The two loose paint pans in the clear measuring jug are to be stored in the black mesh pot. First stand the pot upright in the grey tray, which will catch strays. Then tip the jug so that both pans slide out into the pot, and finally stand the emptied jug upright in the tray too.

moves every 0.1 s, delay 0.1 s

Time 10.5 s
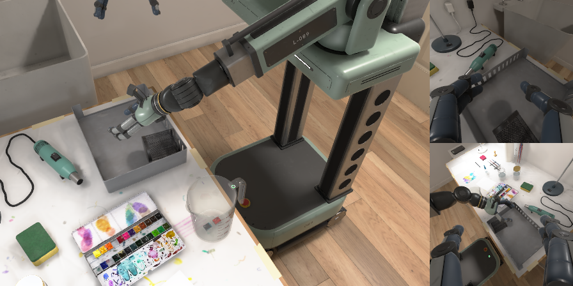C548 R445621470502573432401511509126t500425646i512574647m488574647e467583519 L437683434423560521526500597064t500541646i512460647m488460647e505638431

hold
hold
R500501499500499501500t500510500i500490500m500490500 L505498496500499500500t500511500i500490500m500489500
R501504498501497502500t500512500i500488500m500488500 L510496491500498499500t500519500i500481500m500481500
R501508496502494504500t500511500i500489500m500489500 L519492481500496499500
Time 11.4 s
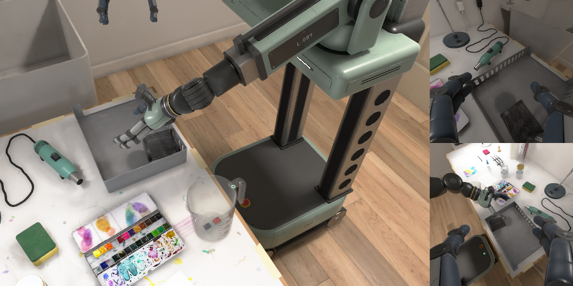C548 R446626468503576435400503498102t500440647i512560648m488560648e467586515 L446679424423562516519499598101t500560646i512441647m488442647e515633425

R503526489506481514500t500503500i500497500m500497500 L534482440500490496500
R504527489507481514500t500520501i500486501m500486501 L535482439500491496500
R504528488507481514500t500499500i500501500m500501500 L536482440500491496500
R505527488507481514500 L539482442500491497500
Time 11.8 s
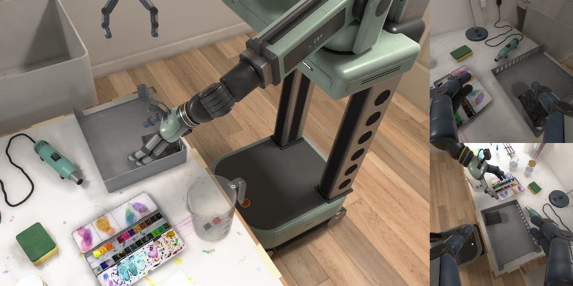C548 R447635464504581442404488477085t500450647i512552648m488552648e467591509 L458674404424565508509499600101t500560646i512441647m488442647e523627413

R505527489507481514500t500488498 L542483444500491497500
R505527489507481515500 L545483446500491497500
R505528489507481514500 L547483449500491496500
R505527489506481514500 L550483451500491496500
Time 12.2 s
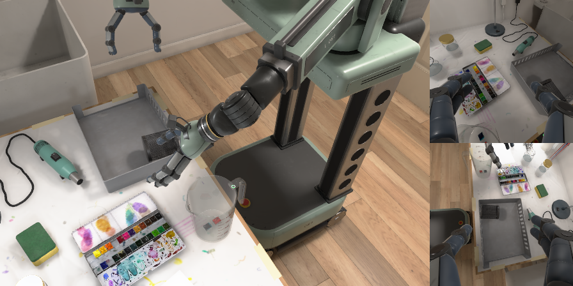C548 R448645460502586449414476455103t500439646i512559647m488559647e469596502 L472668385426567500499498600101t500560646i512441647m488442647e534621403

R505527489506481514500 L552483454500491497500
R504527489507481514500 L554482456500491497500
R504528489507481515500 L556482459500491497500
R504528489507481514500 L558482461500491496500
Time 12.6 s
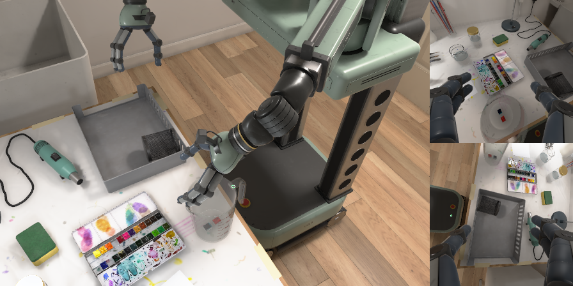C548 R450654457499590456431467435103t500439645i512559647m488559647e472602496 L490662369429570493489498599101t500560646i512441647m488442647e546616394

R505528490507481514500 L560482464500491496500
R505527489507481514500 L561481467500490496500
R505527489506481514500 L562481470500490496500
R505528489506481514500 L563481473500490496500
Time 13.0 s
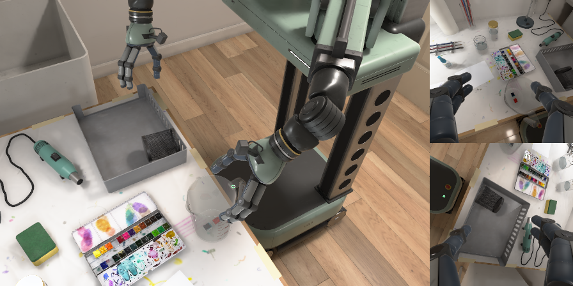C548 R451664453493592463453464419103t500439645i512559647m488559647e476608491 L510656356433573486478499598101t500560646i512441647m488442647e560610389

R505528490506481514500 L563480475500490496500
R505528490507481515500 L559481478500490496500
R505527490507481515500 L552483482500491496500
R505527489507481514500 L539487487501493497500
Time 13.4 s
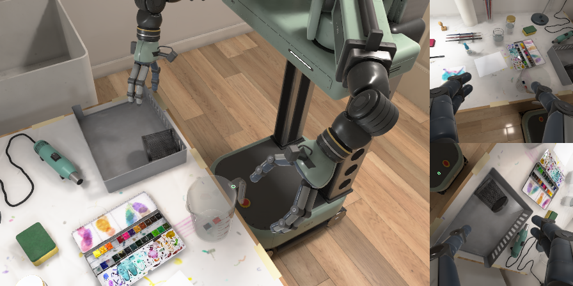C548 R453674450485593467479465409103t500439645i512559647m488559647e481615486 L531650348438576479467500594101t500560646i512441647m488442647e573604386

R505528489507481514500 L527490491
R505528489507481514500 L514494495500498499500
R505528490506481514500
R505527490506481514500
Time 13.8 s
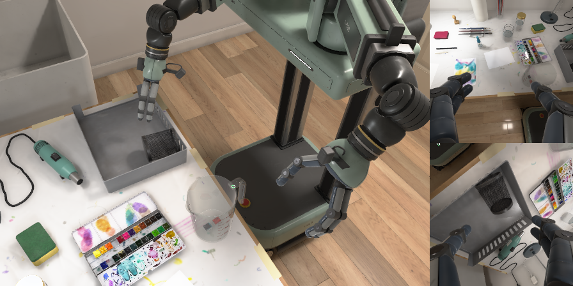C548 R454683446477593471505471404103t500439645i512559647m488559647e486623481 L540648345441577476462500593101t500560646i512441647m488442647e577602384

R504526491506482513500 L500499500
R504523491505484512500
R503519493504487510500
R502514495503490507500
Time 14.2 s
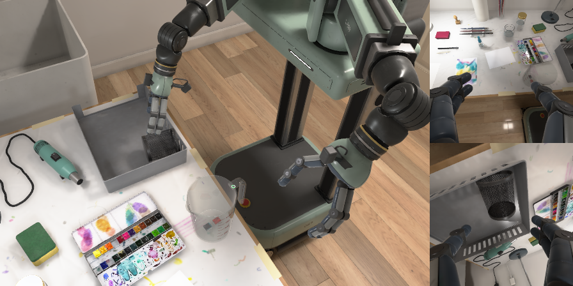C548 R456692443469591471528480406103t500439645i512559647m488559647e490630479 L540647345441577476462500593101t500560646i512441647m488442647e577602384

R501510497503493505500
hold
hold
hold
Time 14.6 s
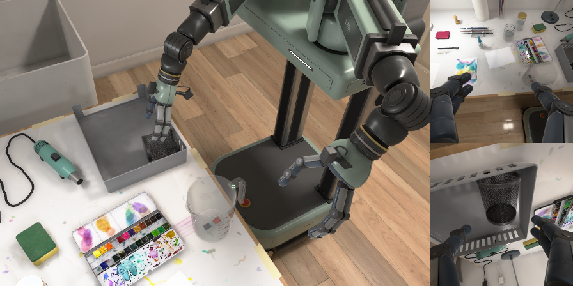C548 R456695442466590472536485408103t500439645i512559647m488559647e491633478 L540647345441577476462500593101t500560646i512441647m488442647e577602384

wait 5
R501502501
R502506502
R505512503
R507518504
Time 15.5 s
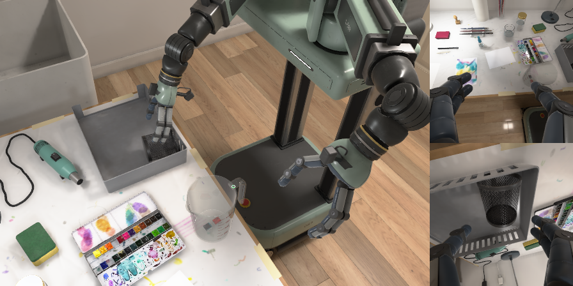C548 R457697442466590472536485408103t500439645i512559647m488559647e492634478 L540647345441577476462500593101t500560646i512441647m488442647e577602384

R509523505
R510527506500501500500
R509527505
R507526504
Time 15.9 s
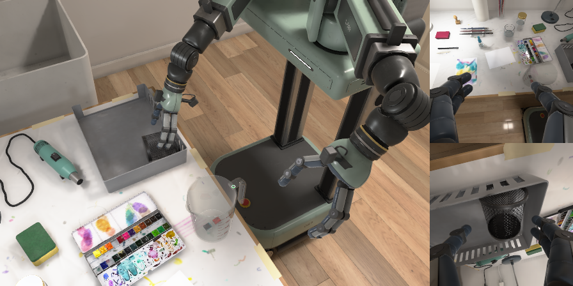C548 R460705444465590472536485408103t500439645i512559647m488559647e495641479 L540647345441577476462500593101t500560646i512441647m488442647e577602384

R505522502
R503517501
R502512501
R501507501
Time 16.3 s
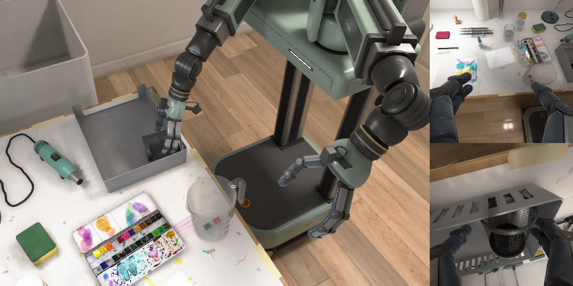C548 R461712444465590472535485408103t500439645i512559647m488559647e495646479 L540647345441577476462500593101t500560646i512441647m488442647e577602384

hold
hold
hold
Rt500507500i500495499m500495499
Rt500513500i500489499m500489499
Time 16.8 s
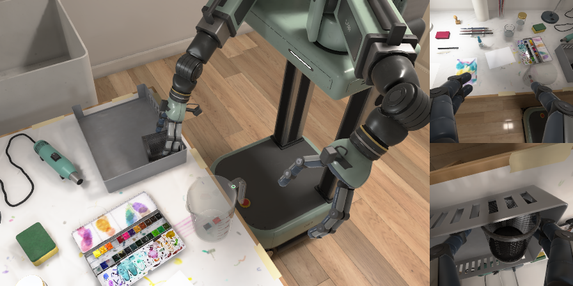C548 R462713444466590472535485408101t500440645i512558647m488559647e496647479 L540647345441577476462500593101t500560646i512441647m488442647e577602384

Ri500489500m500489500
Rt500508500i500487500m500487500
Rt500504500i500487500m500487500
Rt500504500i500489500m500501500
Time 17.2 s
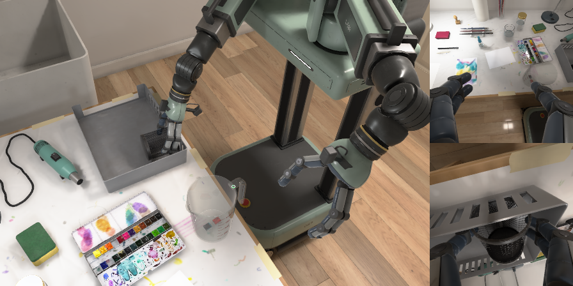C548 R462713444466590472535485408076t500451645i512544646m488545646e496647479 L540647345441577476462500593101t500560646i512441647m488442647e577602384

Rt500493500i500495500m500504500
Rt500500501i500498500m500496500
Rt500507501i500495500m500490500
Rt500514500i500491499m500486499
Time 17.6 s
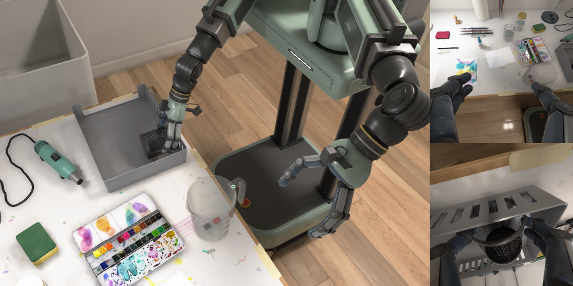C548 R462713444466590472535485408075t500449646i512541647m488543646e496646479 L540647345441577476462500593101t500560646i512441647m488442647e577602384

Ri500490499
R499496500t500514499i500487499m500487499
R498491500t500514499m500487499
R496483499499501499500
R494476499499501498500t500515499
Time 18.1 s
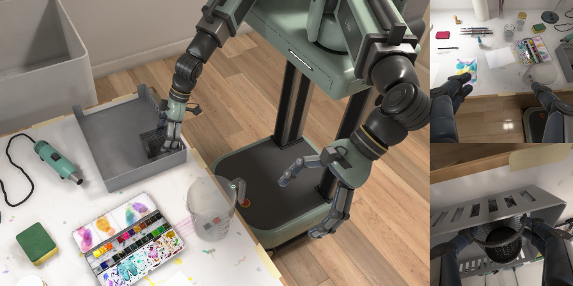C548 R461711444466590472535485408073t500450646i512539647m488542647e495645479 L540647345441577476462500593101t500560646i512441647m488442647e577602384

R492469498497504496500
R491465497496506493500
R490465496494510490500
R489469496492512487500
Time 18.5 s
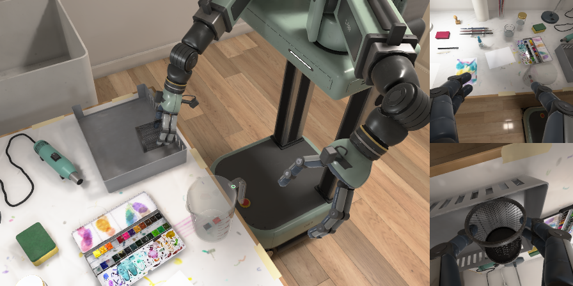C548 R459702443469590471530480407073t500451646i512539647m488541647e491636480 L540647345441577476462500593101t500560646i512441647m488442647e577602384

R489475496491514485500
R490482496490515484500
R491489497490515483500
R492494497490516483500
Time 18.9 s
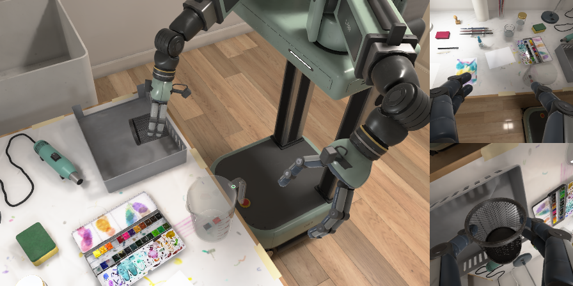C548 R456694442480592465510467406073t500451646i512539647m488541647e483631481 L540647345441577476462500593101t500560646i512441647m488442647e577602384

R492497498490516483500
R493498498490516484500
R493499498490515484500
R493500498490515484500
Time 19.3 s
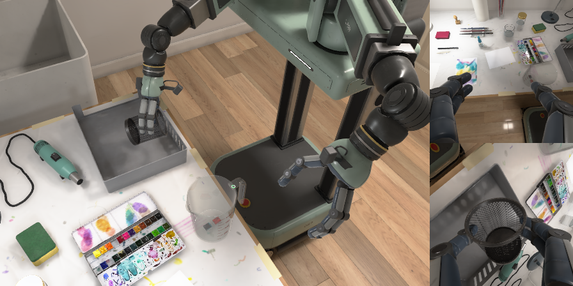C548 R454693441490590458485456411073t500451646i512539647m488541647e477631483 L540647345441577476462500593101t500560646i512441647m488442647e577602384

R493500498490515483500
R493500498490516483500
R493500498490516483500
R493499498490515483500
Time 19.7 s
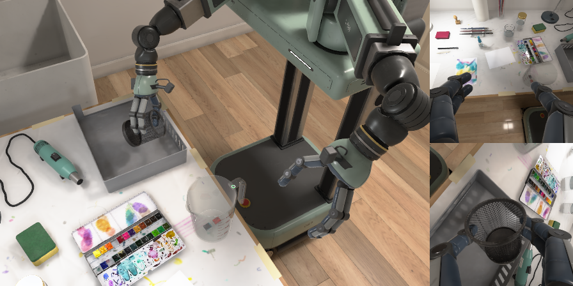C548 R452693440499586448461452421073t500451646i512539647m488541647e470634487 L540647345441577476462500593101t500560646i512441647m488442647e577602384

R493499498490515484500
R493499498489515484500
R494500498490516483500
R494500498490516483500
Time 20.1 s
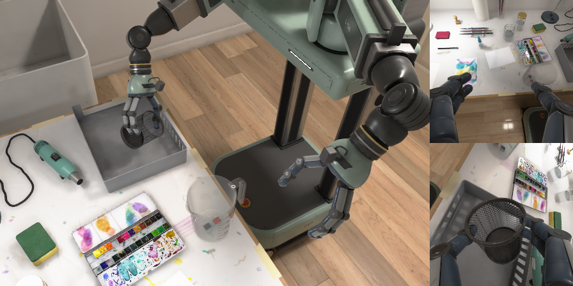C548 R450693438504578438439453436073t500451646i512539647m488541647e466638490 L540647345441577476462500593101t500560646i512441647m488442647e577602384

R493500498490516483500
R494500498490515484500
R494501498490515484500
R494500498490515483500
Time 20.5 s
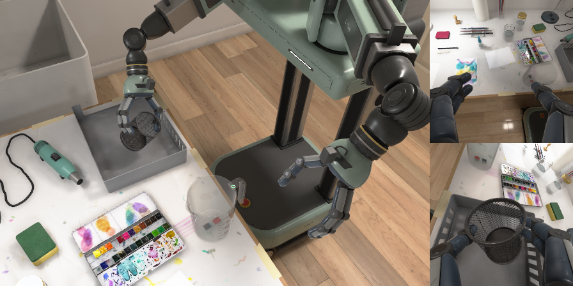C548 R448693437507570429421460454073t500451646i512539647m488541647e463642494 L540647345441577476462500593101t500560646i512441647m488442647e577602384

R494501498490516483500
R494501498490516483500
R494503498490516484500
R495507498490515484500
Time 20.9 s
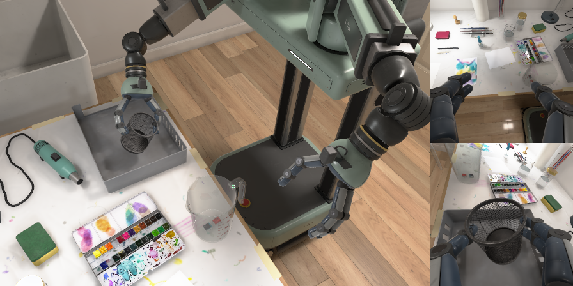C548 R446693436506560420407473473073t500451646i512539647m488541647e462647497 L540647345441577476462500593101t500560646i512441647m488442647e577602384

R495511498490515483500
R496515499490515483500
R496516499491515485500
R497515499492513487500
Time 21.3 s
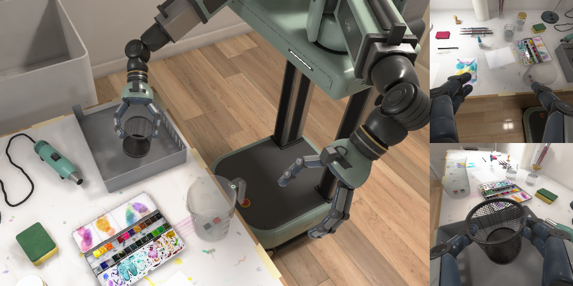C548 R444697435501549413401490493073t500451646i512539647m488541647e463656499 L540647345441577476462500593101t500560646i512441647m488442647e577602384

R498512499494510490500
R498508500496507493500
R499504500
hold
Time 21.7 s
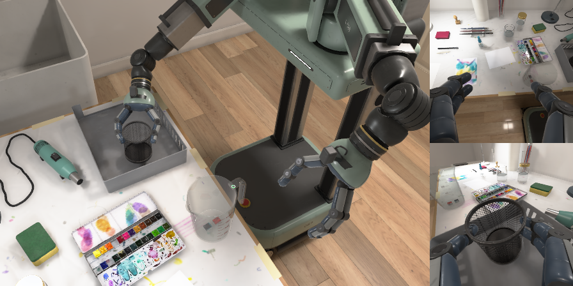C548 R443701435496543410400501504073t500451646i512539647m488541647e464661500 L540647345441577476462500593101t500560646i512441647m488442647e577602384

hold
hold
hold
R499502501500500499500
R498504501501501498500
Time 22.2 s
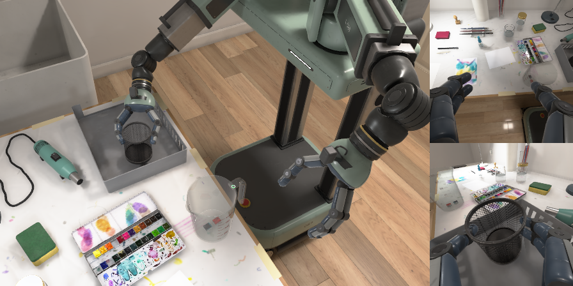C548 R443701435496543410400502505073t500451646i512539647m488541647e464662500 L540647345441577476462500593101t500560646i512441647m488442647e577602384

R497508502501501497500
R497510502502501497500
R497511503502501497500
R498511502502501498500
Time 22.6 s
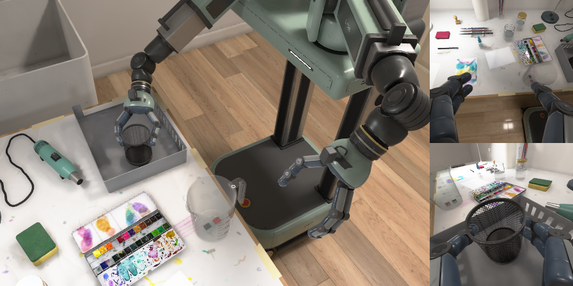C548 R443705435497545411400505506073t500451646i512539647m488541647e463664500 L540647345441577476462500593101t500560646i512441647m488442647e577602384

R498509502
R499506501
hold
hold
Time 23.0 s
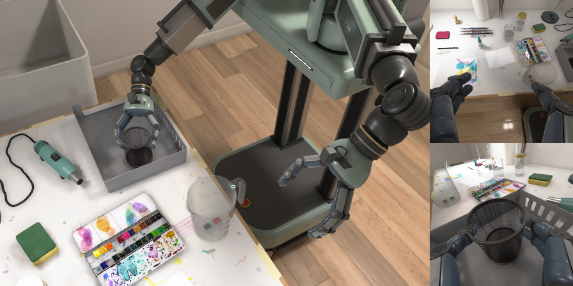C548 R442707436496546411400506507073t500451646i512539647m488541647e463666500 L540647345441577476462500593101t500560646i512441647m488442647e577602384

hold
Rt500511500i500491499m500491500
Rt500504500i500497500m500497500
Rt500499500i500501500m500501500
Rt500497500i500503500m500503500
Rt500495500i500505500m500505500
Rt500484499i500523499m500520499
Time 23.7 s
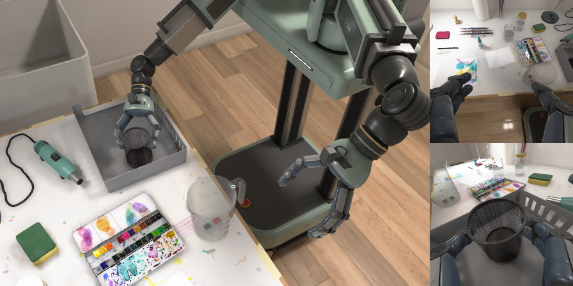C548 R442707436496546411400506507079t500447646i512542647m488544647e463665500 L540647345441577476462500593101t500560646i512441647m488442647e577602384

Rt500476499i500532499m500529499
Ri500523500m500521500
Rt500490500i500513500m500512500
Ri500505500m500505500
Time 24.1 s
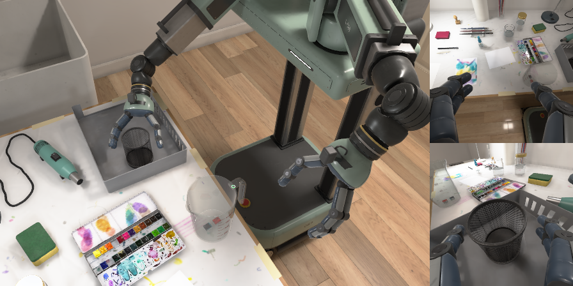C548 R442707436496546411400506507126t500424645i512571647m488570647e463665500 L540647345441577476462500593101t500560646i512441647m488442647e577602384

hold
Rm500502500
hold
R500499503
R500497507
R500493513500499501500
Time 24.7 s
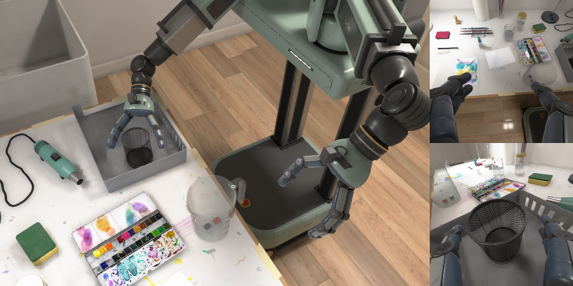C548 R442707436496546411400506507126t500425646i512574647m488574647e463665501 L540647345441577476462500593101t500560646i512441647m488442647e577602384

R500489519500499503500
R500481525500498504500
R501473529500498504500
R501463531
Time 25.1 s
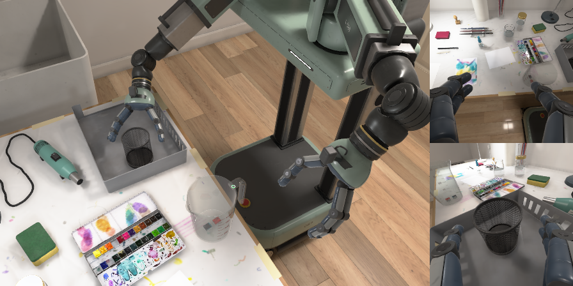C548 R442703443496546411400503506126t500425646i512574647m488574647e464660507 L540647345441577476462500593101t500560646i512441647m488442647e577602384

R501456531500498502500
R503452525
R506452518500497501500
R512458505501495500500
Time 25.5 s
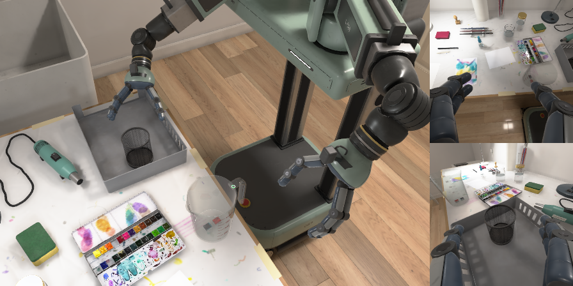C548 R443689452497546411400500504126t500425646i512574647m488574647e466647515 L540647345441577476462500593101t500560646i512441647m488442647e577602384

R516466493502493500500
R523478477502491500500
R529488465502488501500
R535496455502486501500
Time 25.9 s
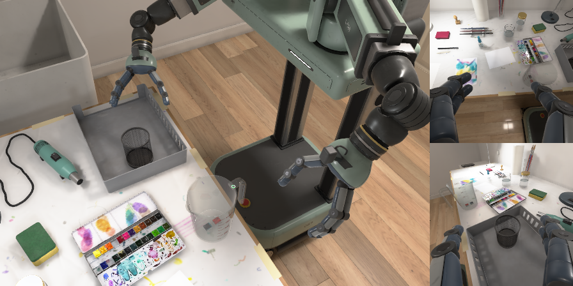C548 R449678449504548412400500496126t500425646i512574647m488574647e468639510 L540647345441577476462500593101t500560646i512441647m488442647e577602384

R537500449502485501500
R538503446503484501500
R539504446503484501500
R539504445503484501500
